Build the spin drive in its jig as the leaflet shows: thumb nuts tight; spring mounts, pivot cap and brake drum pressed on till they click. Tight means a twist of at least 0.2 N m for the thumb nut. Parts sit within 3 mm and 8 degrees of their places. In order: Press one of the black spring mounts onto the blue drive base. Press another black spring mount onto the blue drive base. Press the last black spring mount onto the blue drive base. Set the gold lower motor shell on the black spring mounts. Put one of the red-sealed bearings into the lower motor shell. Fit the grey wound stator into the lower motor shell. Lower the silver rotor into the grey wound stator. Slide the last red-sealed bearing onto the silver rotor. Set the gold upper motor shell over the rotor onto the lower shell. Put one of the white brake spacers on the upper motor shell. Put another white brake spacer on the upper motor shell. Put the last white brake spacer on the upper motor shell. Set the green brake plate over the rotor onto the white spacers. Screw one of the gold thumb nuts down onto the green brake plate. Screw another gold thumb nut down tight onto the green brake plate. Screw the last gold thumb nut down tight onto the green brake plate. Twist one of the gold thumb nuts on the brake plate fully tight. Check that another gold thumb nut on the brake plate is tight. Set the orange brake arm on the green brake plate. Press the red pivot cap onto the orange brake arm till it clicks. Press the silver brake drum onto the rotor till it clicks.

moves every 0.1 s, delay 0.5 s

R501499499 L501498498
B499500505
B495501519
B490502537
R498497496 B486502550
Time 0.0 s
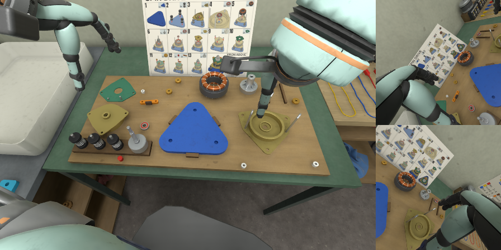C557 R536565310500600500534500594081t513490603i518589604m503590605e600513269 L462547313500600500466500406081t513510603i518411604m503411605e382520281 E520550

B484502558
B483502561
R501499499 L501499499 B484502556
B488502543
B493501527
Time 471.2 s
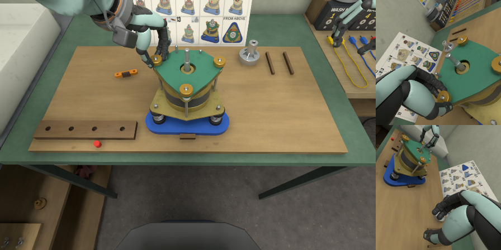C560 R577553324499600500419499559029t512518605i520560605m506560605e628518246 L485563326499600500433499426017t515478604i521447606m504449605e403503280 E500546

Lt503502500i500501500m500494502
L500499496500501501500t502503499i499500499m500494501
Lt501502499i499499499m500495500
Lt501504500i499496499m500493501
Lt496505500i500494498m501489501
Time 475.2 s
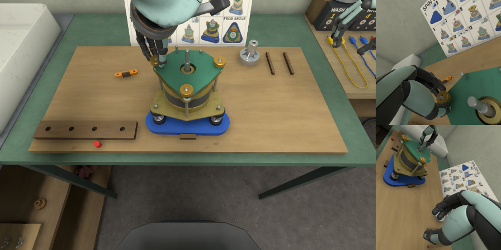C560 R577554324499600500419499559029t512518605i520560605m506560605e628518246 L485563326500600500560500420019t513477604i520446605m505446605e441482276 E500546

L500498500501554500500t495480492i498513496m500506497
L499498500501534500500t495496499i499504499m500502499
L498498500500512498500t495505501i500499500m500499500
Lt495506502i501498500m500497501
L499498498t493506502i500497500m500496501
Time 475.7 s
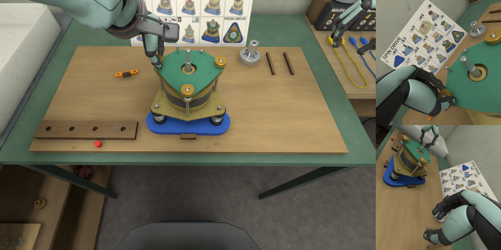C560 R577553324500600500419500559029t512518605i520560605m506560605e629518246 L484564326500600499474499403012t526474603i520445605m504452603e414494279 E500546

Lt495504501i500498500m500496501
Lt496505500i500496500m500494500
Li500497500m501495500
Li500499500m500497500
Lt495501501m501496501
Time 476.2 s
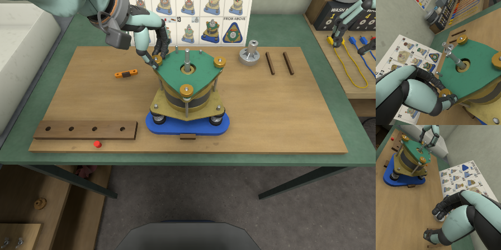C560 R577553324500600500419499559029t512518605i520560605m506560605e628518246 L484563327500600501438501422017t528476603i520443605m504450604e402504279 E500546

L499498499t493500501
Lt492500501m501497501
Lt494500500
Lt496500500
Lm500499500
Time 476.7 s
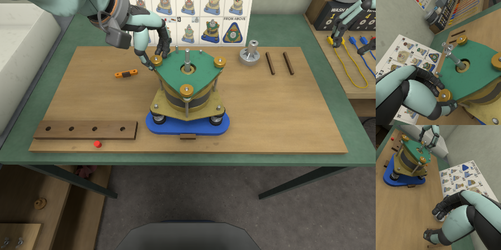C560 R577554324500600500419500559029t512518605i520560605m506560605e628518246 L484563327501600500438501422027t523481603i520440605m504444604e402504279 E500546

L499499499500498500500
L501499498500485501500
L502499497500474501500t499498500i500503500m500503500
L502499497500481500500t500495500i500505500m500505500
Li500505500
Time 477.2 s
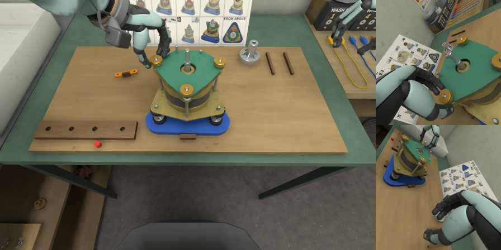C560 R577553324500600500419500559029t512518605i520560605m506560605e628518246 L484563327501600500438501422028t514481604i520440605m505441605e402504279 E500546

Lt500501500i500505500m500505500
Li500505500m500505500
Li500500499m500505500
Lt501492499i499504499m500503499
L499498498t502477494i498510497m500508496
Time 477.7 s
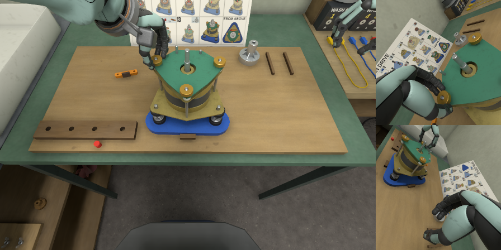C560 R577554324499600500419499559029t512518605i520560605m506560605e628518246 L485563326500600500460500408024t512480604i520443605m505443605e407499280 E500546

Lt504467487i498516494m499513492
Lt503474490i498513495m499511494
L499499499500504500500t503474490i498515495m500513494
L499499499500523501500
L499499500500544501500m500512495
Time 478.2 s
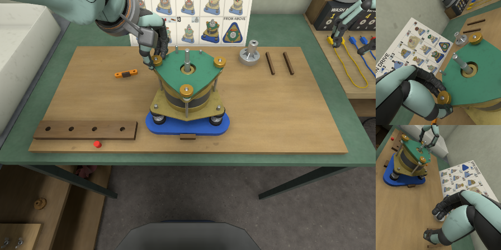C560 R577554324499600500419500559029t512518605i520560605m506560605e628518246 L485563326500600500460500408020t513480604i520446605m505447606e408499280 E500546

L498499501499553500500t502473489i497516494m499513494
L499499501500555499500t499468485i497519492m499514493
L500499500500556499500t495466484i497522491m500513493
L500499499499557500500t492471487i497519492m500509495
L501498498500540499500t496490498i496509498m500502499
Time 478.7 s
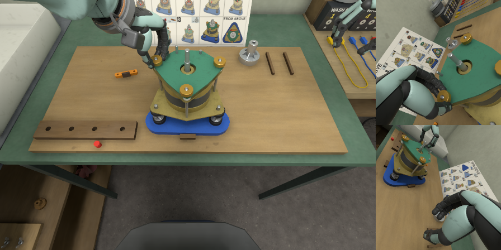C560 R577554324499600500419499559029t512518605i520560605m506560605e628518246 L485564326498600500439499421017t515477604i520447605m506448605e405501280 E500546

L501498498500517499500t495506502i495499501m500496501
Lt495508502i498500500m501494501
L500498497t495507502i498500500m501493501
Lt495505500i499499499m500495500
Lt495506500i499496499m500493500
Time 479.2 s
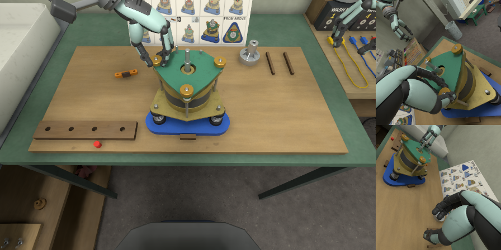C561 R577554323500600500419500559029t512518605i520560605m506560605e628518245 L485563327500600499400500509006t531470602i524445605m503456603e403520288 E500546

Lt492505500i499496499m501490501
Lt491503501i499498500m502490502
Lt492500501m501494501
Lt494500501i500501500m501498501
hold
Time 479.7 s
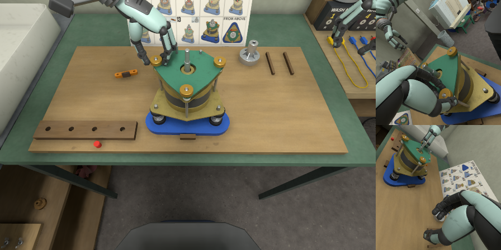C560 R577553323499600500419499559029t512518605i520560605m506560605e628518246 L485563327500600499401500517020t525478604i521442606m504449604e404522290 E500546

Lt498500500
hold
hold
R492498499500496500500 L499492499
R483499499500492500500 L498486499500499500500
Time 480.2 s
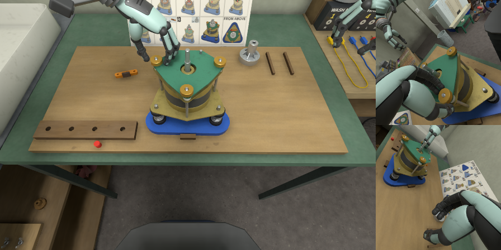C560 R577553324500600500419500559029t512518605i520560605m506560605e628518246 L485563327500600500401500517030t514482605i520440606m505439605e404522290 E500546

R473500499500488500500 L490483499500496500500e496489494
R463500499500483500500 L480482498500493500500
R454499500500479499500e483496536 L466486498501488500500
R449500500500477500500e479497540 L455492498500484500500
R446501499500476500500e475499542 L451495498500483500500
R447502499500476500500e471500542 L451496498500482500500
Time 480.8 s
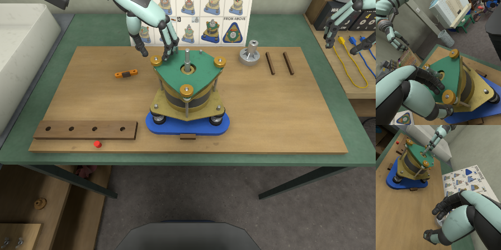C560 R572554324500600500414500552029t512518605i520560605m506560605e627517248 L484560327500600500401500515029t513482605i520440605m506440605e404521290 E500546

R449502500500476501500e467501541 L451496498500482500500
R450503500500477501500 L452496498500483500500
R454503499501479500500 L453496498500483501500
R460503499501481500500e467515531 L453496498499482501500
R471504499500486501500e475519524 L458496498499484501500
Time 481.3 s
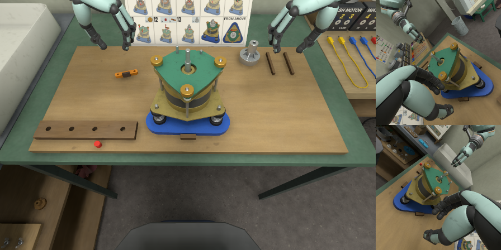C560 R546555324501600499401501512029t512518605i520560605m506560605e619516267 L464555327500600500401500488029t513482605i520440605m506440605e391517276 E500546

R483505499500492501500e483516516 L465497498500487501500
R493502499501496500500e491509508 L476497498500490500500
Re497505503 L485497498500493500500
L492498499
hold
